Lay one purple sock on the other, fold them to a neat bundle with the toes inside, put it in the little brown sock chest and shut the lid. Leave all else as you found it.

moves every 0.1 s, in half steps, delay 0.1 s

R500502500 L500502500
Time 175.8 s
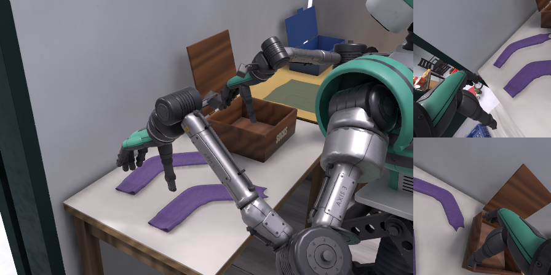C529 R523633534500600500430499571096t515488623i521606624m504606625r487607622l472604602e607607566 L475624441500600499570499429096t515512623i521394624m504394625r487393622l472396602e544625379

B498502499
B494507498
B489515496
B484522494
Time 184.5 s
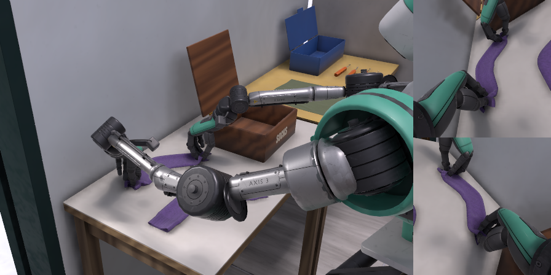C529 R498670533500600500406500534001t516541622i520557624m504558624r488557622l472559609e605612521 L452669500500600500482500402000t514463626i522449626m504450626r487453622l472451609e503622418

Rm500498500
Ri500496499r500499500l500499500
R501506497i500495499m500498500r500499500 L499506498
R502496496t500508498r500499500 L500496496
R505480493t500508497r500499500l500499500 L503480494
R507460489t500508497i500494498m500498499r500498500 L506460490
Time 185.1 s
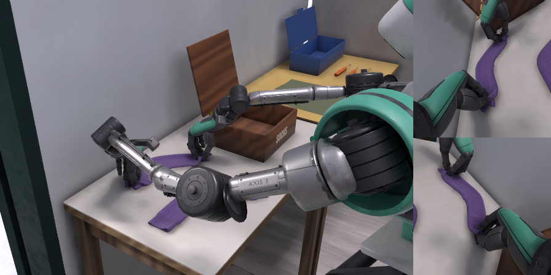C529 R498669533500600500406500534000t516542622i521557625m504556624r488555622l473557609e605612521 L452668500500600500482500402000t514462625i521450626m503450626r488453622l472451609e503622417

R516452479t501508497i500493498m500497499l500498500 L514452480
R527456466500502500500 L521456472500502500500
R536466454500506500500 L530468464499506498500
R545480442499508498500t500509497r500499500 L539480455501508497500
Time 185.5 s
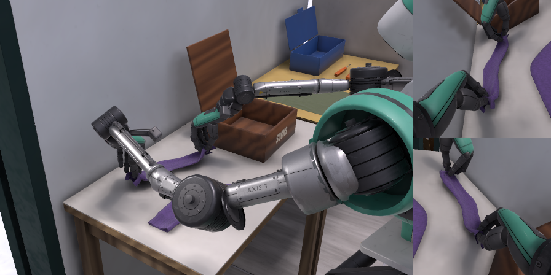C529 R501660529500600500406500535000t516542622i521557625m504555624r488553622l472555609e609609525 L455659496499600500482500402000t514462625i521450626m503450626r488453622l472451609e501623411

R552488433499508498500 L544488447501510497500
R556490429499510498500i499493498 L546490444499510498500
R556490429499510498500l500499500e526510508 L544490445499510498500
R554492432499510498500i499492497m500497499 L541492447501510497500
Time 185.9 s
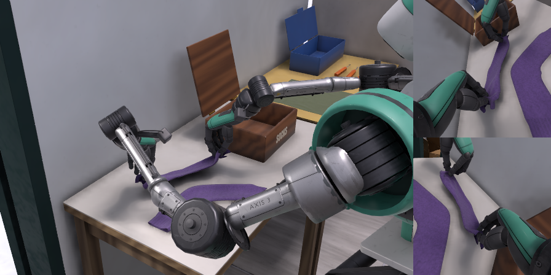C529 R512655515500600500409500541000t516542622i521557625m504555624r488552622l472554609e616609529 L464655485500600500475500403000t514462625i521450626m503450626r488453622l472451609e502627397

R543494443499508498500t501510496r500499500 L535494457501508497500
R530498460499506498500 L526498469499506498500
R517500477 L515500482
hold
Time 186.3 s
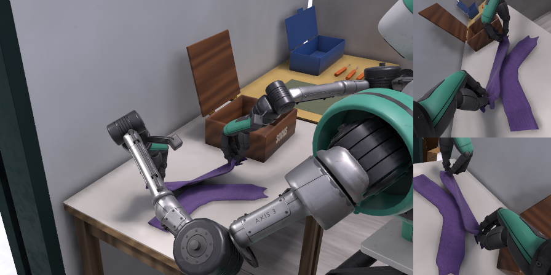C529 R521653503500600500412500547000t516542622i521557625m504554624r488552622l472554609e620611530 L472653476500600500469500405000t514462625i521450626m503450626r488453622l472451609e503628386

R502504499
hold
hold
hold
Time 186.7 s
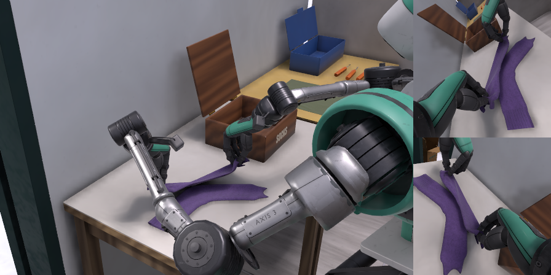C529 R522654502500600499412500547000t516542622i521557625m504555624r488551622l472554609e620611530 L472652475500600500469500405000t514462625i521450626m503450626r488453622l472451609e503628386

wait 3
R505506493 L502506492
R510512485 L508512482
R516520475 L514520471
R521526467 L516528463
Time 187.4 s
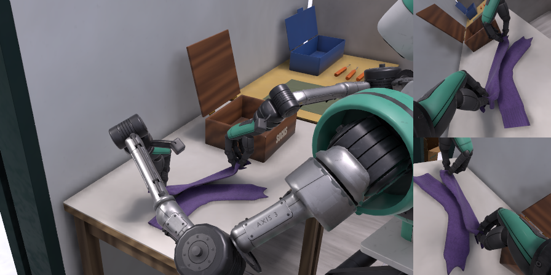C529 R523655500500600499412500547000t516542622i521557625m504555624r488551622l472554609e620612530 L474654473500600500469500405000t514462625i521450626m503450626r488453622l472451609e504628383

R521534465502500499500 L516534463
R519538468 L517538465
R516538472 L515540470
R514536476 L511538475r500499500l500499500
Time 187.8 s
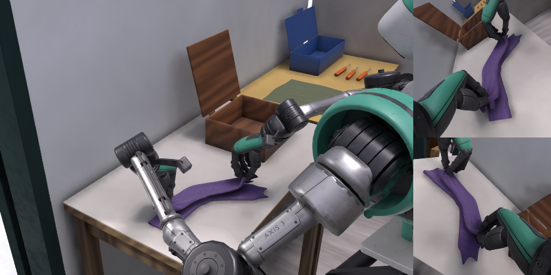C529 R528662493500600500412500547000t516542622i521557625m504555624r488551622l472554609e621615529 L477661465500600500469500405000t514462625i521450626m503450626r488453622l472451609e507630374

R511528482t500501499i500499499m500504500r499507501l499506501 L509528483t502489496i499501499m501497499r499492501l498494501
R507518489t500486501i500511500m500514501r500513500l499514501 L506518490t501508499i500487502m501485501r498477503l497481502
R503510494t499475502i500518500m500521501r500523500l500522500 L503510494t501521499i500475500m501474501r499470501l499475500
Rt499477502i500518501l500515500 Lt501523500i500474500m500482500r501481499l502478499
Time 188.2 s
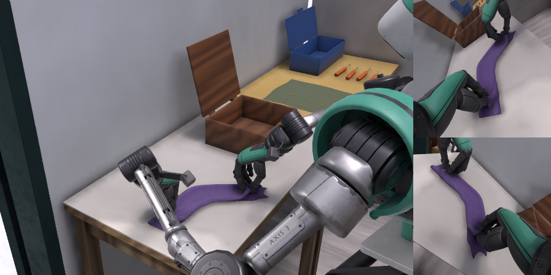C529 R530667490500600500412500547014t516535623i521563625m504564625r487561622l471564610e621618528 L479666462500600500469500405007t515465624i521445627m504440626r486437624l470438611e510630370

R500502500m500509500r500512499l501510499 Lt500515500i500484498m500488499r502491498
R503502501t500495500l501506499 L499502498i500493498m500495499r501497498l502494499
R505500501 L498502497t500501500i500498499
R505500501r500501500 L497500495
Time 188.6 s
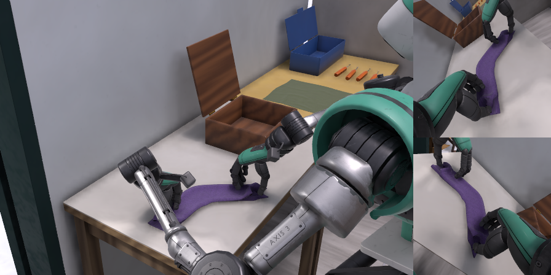C529 R530667490501600500412500547045t515517624i521577626m504577625r487577621l472579609e622618528 L479666462500600499469500405046t515484625i521423625m504423625r487423622l472421609e510630369

R504500500 L497500495
R504500500 L497500495
R504500500500496500500 L495500496503502501500
R503498501500488500500 L495498496501506502500
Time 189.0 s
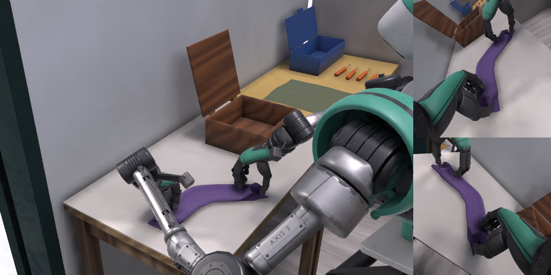C529 R531666490500600500411500546046t515516624i521577626m504577625r487578621l472580609e622618528 L478665461500600500469500405046t515484625i521423625m504423625r487422621l473420609e510630369

R501498502500478500500 L498498497500512500500
R499498503500470500500 L498498501500516500500
R498498501500464500500 L499498503500518500500
R497496502498464501500 L498496501500518500500
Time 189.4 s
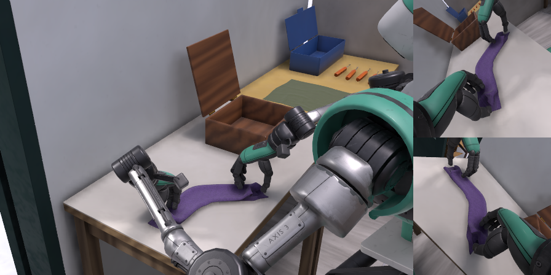C529 R531665490501600501405500530046t515516624i521577626m504577625r487578621l472580609e625616530 L478665460500600500460500408046t515484625i521423625m504423625r487422621l473420609e509629370

R497496502498464501500 L498496501500518500500
R497496502500464500500 L498498501500518500500
R498500501500470500500 L500500500500514500500
R498500501500480500500 L500500500500510500500
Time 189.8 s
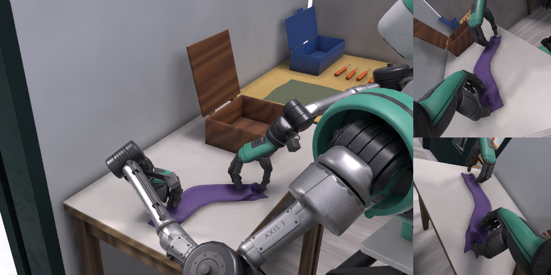C529 R531664490501600501400501503046t515516624i521577626m504577625r487578621l472580609e628612533 L477664460500600500448500415046t515484625i521422625m504423625r487422621l473420609e507629373

R498500501500490500500
hold
hold
R500504500 L499504498
R500514500498500501500 L500514500
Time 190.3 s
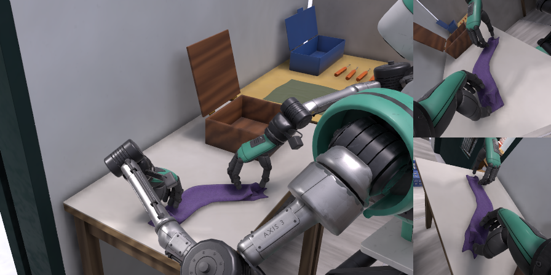C529 R530664490500600501400500496046t515516624i521577626m504577625r487578621l472580609e628611533 L477663460500600500445500416046t515484625i521422625m504423625r487422621l473420609e507629374

R502524499 L500524500
R502528499 L502528499497500499500
R499524498 L500524500
R499518498 L500516500500500500500
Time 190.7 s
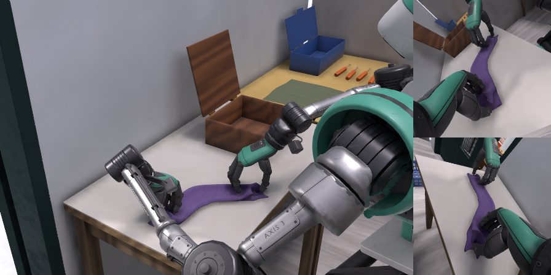C529 R530668490500600500400500496046t515516624i521577626m504577625r487578621l472580609e629613533 L477667460500600500445500416046t515484625i521422625m504423625r487422621l473420609e507630375

R500512500 L500510500
Ri501501500m501501501
R500510500t500503500i501497500m501498501r500497500l500497500 Lt500496500i500502501m500502501r500503500l500502500
R497510499t500505500i500495500m500496501r500495500l500495500 L501508502t500494500i500504501m500504501r500505500l500505500
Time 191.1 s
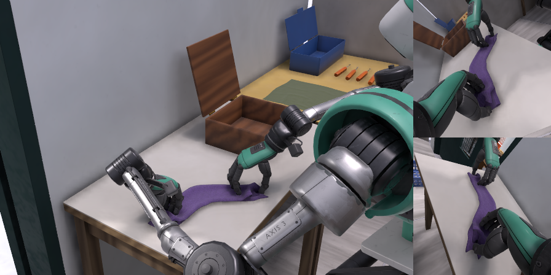C529 R530669490499600500400499496045t515516624i521576625m504576625r487578621l472580609e629613533 L477668460500600500445500416046t515484625i521423625m504423625r487422621l473420609e508630375

R495510499t500505500m500496500r500495500l500495500 L502508503t500494500i500505500m500505500
R495510499t500504500i500495500m500495500r500495500l500495500 L503510505t500495500i500507500m500505500r500505500l500505500
R495510499t500504500i500495500m500495500r500495500l500495500 L503510505t500495500i500507500m500505500r500505500l500505500
R495508499t500504500i500495500r500495500l500495500 L503508505t500495500i500506500m500505500r500505500l500505500
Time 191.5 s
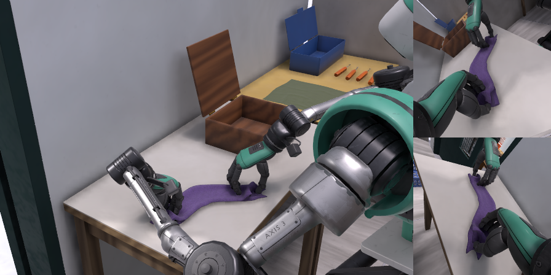C529 R529669490499600500400499496035t515521624i521572625m504571625r487572621l472574609e628613532 L478668461500600500445500416035t515478625i521428626m504428625r487428621l473426609e508631375

R495508499t500504500i500495500m500496500r500495500l500495500 L503508505t500495500i500507500m500505500r500505500l500505500
R495510499t500504500i500495500m500496500r500495500l500495500 L502508503t500495499i500507499m500505500r500505500l500505500
R493510500t500505500i500495500m500496501r500495500l500495500 L502508503t500495499i500507499m500505500r500505500l500505500
R496508500t500505500i500495500m500496501r500495500l500495500 L502508503t500495500i500507500m500505500r500505500l500505500
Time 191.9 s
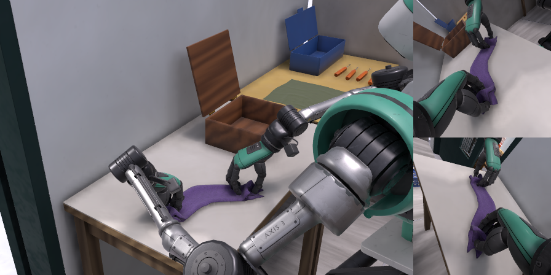C529 R528669490499600500400499497025t515526624i521566625m504566625r487565621l472567609e627613532 L479668463500600500445500416022t515472625i521435626m504434625r487434621l472432609e508631376

R496508500t500505500i501495500m500496501r500495500l500495500 L503508505i500505500m500504500r500505500l500505500
R493510500t500505500i501495500m500495500r500495500l500495500 L503508505t500497500i500506500m500504500r500505500l500505500
R493510500t500505500i500495500m500495500r500495500l500495500 L503510505t500495500i500506500m500504501r500505500l500505500
R495510499t500505500i500495500m500495500r500495500l500495500 L503508505t500495500i500506500m500504501r500505500l500505500
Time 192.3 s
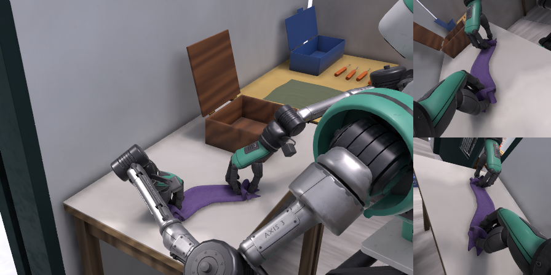C529 R526669490499600500400499496013t515532625i521560625m504560625r487559621l472561609e625613532 L480668464500600500446500416012t515468625i521441626m504440625r487441621l472439609e508631377

R495508499t500506500i500495500m500496500r500495500l501495500 L502508503t500495500i500507499m500504500r500505500l500505500
Rt500506499i500495500m500496500r500495500l501495500 L501510502t500493500i500507499m500505500r500505500l500505500
R500510500t500507499i500495500m500496500r500495500l500495500 Lt500494499i500505499m500505500r500505500l500506500
Rt500507499i500494499m500495500r500495500l500495500 Lt500497499i500502499m500505500r500505500l501506500
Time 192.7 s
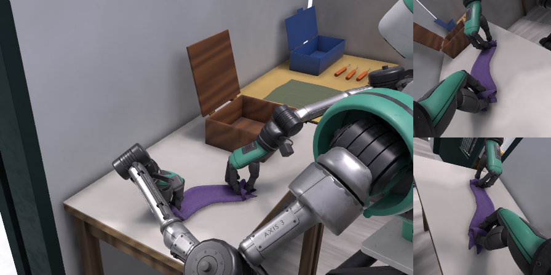C529 R525669490499600500400499496004t515536625i521554626m504555625r487552622l473554609e624613531 L480668465500600500446500416005t515466626i521447626m504445625r487447622l472445609e508631377

Rt500503499i500494498m500495500r500496500 Lm500506499r500504500
Rt500505499i500498500m500499500 Lt501484496i499507498m500502499r500503500
Rt501514496i499494498m500498498 Lt502475492i499510496m500503497
Rt502522492i499490496m501496497 Lt503469489i498514494m500504497
